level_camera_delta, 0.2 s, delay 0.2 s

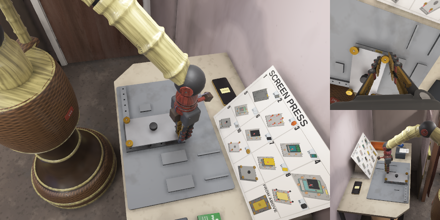R 71 716 404, 0 100 0, 50 0 -86, 24. Base. Camera 779, 1 82 58, 100 -2 0

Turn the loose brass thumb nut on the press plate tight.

R500500500499557500515 B500500500
